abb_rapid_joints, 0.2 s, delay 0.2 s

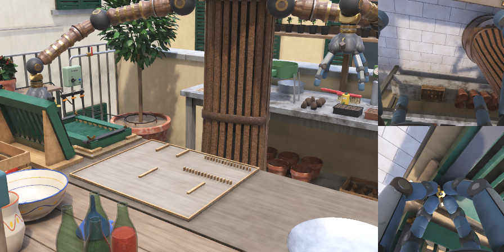R joints 84 81 -121 58 99 -59 -93, 465 -868 87, 0 0 -100, 40 91 0, 18, tips 0 -19 179, 18 0 178, 0 19 179, -19 0 179. L joints 105 82 -83 130 88 -101 154, 396 548 405, 0 0 -100, 63 -77 0, 195, tips 0 110 179, 110 0 179, 0 -110 179, -110 0 179. Torso joints 555. Base. Camera 2085 582 728, -89 -35 -31, -37 93 1
T_ROB_R: MoveAbsJ [83.9,80.7,-121.3,57.6,99.5,-58.8,-92.6], vmax, fine, tool0;
T_ROB_R: g_MoveTo 18.4;
T_ROB_R: Set_thumb [0.0,-19.3,178.6];
T_ROB_R: Set_index [18.3,0.1,178.4];
T_ROB_R: Set_middle [0.1,18.7,179.1];
T_ROB_R: Set_ring [-18.7,-0.2,178.8];
T_ROB_L: MoveAbsJ [104.7,81.6,-83.0,130.1,87.9,-100.9,154.0], vmax, fine, tool0;
T_ROB_L: g_MoveTo 195.4;
T_ROB_L: Set_thumb [0.0,109.7,178.8];
T_ROB_L: Set_index [109.8,0.0,178.8];
T_ROB_L: Set_middle [0.0,-109.7,178.8];
T_ROB_L: Set_ring [-109.8,0.0,178.8];
Set_torso [554.6];
Set_base [0.0,0.0,0.0];

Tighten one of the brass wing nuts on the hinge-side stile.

T_ROB_R: MoveAbsJ [83.3,81.6,-123.4,57.4,101.9,-57.5,-51.3], vmax, fine, tool0;
T_ROB_R: g_MoveTo 17.4;
T_ROB_R: Set_thumb [0.0,-19.2,178.6];
T_ROB_R: Set_index [19.2,0.1,178.5];
T_ROB_R: Set_middle [-0.2,18.3,178.4];
T_ROB_R: Set_ring [-18.7,-0.1,178.6];
T_ROB_L: MoveAbsJ [104.8,81.6,-83.0,130.1,87.9,-100.8,154.0], vmax, fine, tool0;
